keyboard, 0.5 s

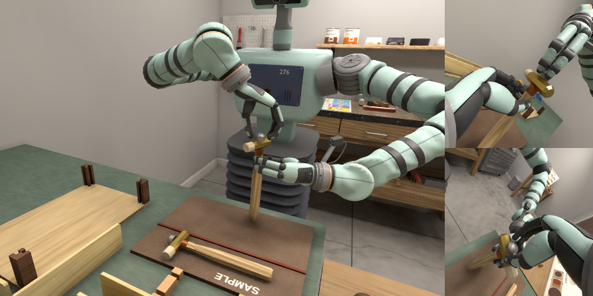R 88 167 548, 4 100 1, 99 -4 -12, 28, tips 12 19 105, 20 60 105, 5 59 105. L 93 230 547, -76 0 65, 64 12 76, 10, tips 15 -30 104, 19 -53 105, 5 -51 106. Base. Camera 1260, 1 35 94, 100 -3 0

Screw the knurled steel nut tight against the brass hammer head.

R> d2 r1 q24 l1 x1 L> x10
